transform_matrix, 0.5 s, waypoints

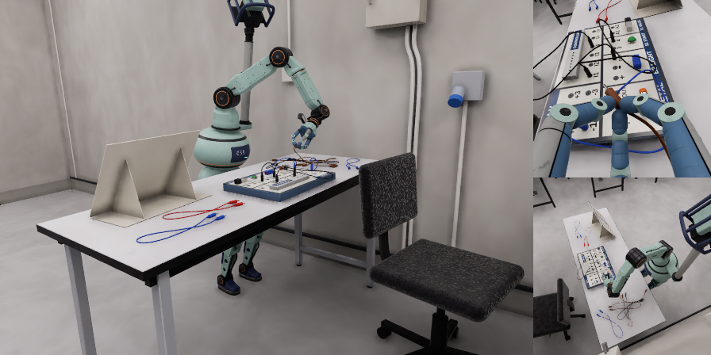R 472 -45 895, 2 -84 -54, -77 33 -54, 6, tips 0 -18 147, 11 0 143, -5 -1 141. Base. Camera 1510 -1540 1174, -62 75 -23, 78 63 -3
matrix: -0.636 -0.772 0.015 0.472 -0.426 0.334 -0.841 -0.045 0.644 -0.541 -0.541 0.895; gripper: 0.006; thumb: 0.000 -0.018 0.147; index: 0.011 0.000 0.143; middle: -0.005 -0.001 0.141
base: 0.000 0.000 0.000

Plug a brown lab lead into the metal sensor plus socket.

matrix: -0.610 -0.684 -0.401 0.479 -0.484 0.722 -0.495 -0.053 0.627 -0.108 -0.771 0.918; thumb: 0.000 -0.016 0.147; index: -0.002 0.000 0.137; middle: 0.012 -0.005 0.128
